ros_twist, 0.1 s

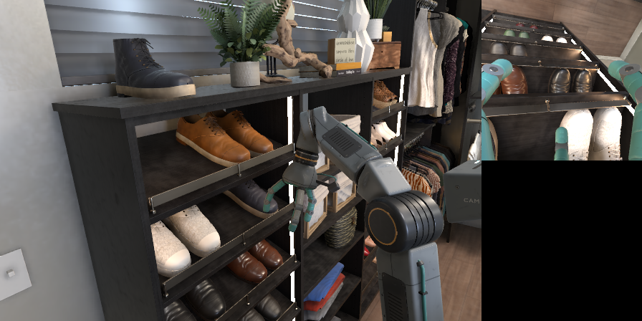R 413 -93 1231, 16 28 -95, 30 90 32, 118, tips 0 -69 148, 57 33 149, -57 33 149. Camera -17 547 1619, 65 -70 -28, -74 -67 -6

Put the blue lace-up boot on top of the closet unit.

twist: {linear: {x: 0.005, y: -0.049, z: -0.010}, angular: {x: 0.54, y: -0.12, z: -0.49}}
gripper: {position: 0.130}
thumb: {thumb_x: 0.000, thumb_y: 0.000, thumb_z: 0.000}
index: {index_x: 0.000, index_y: 0.000, index_z: 0.000}
middle: {middle_x: 0.000, middle_y: 0.000, middle_z: 0.000}
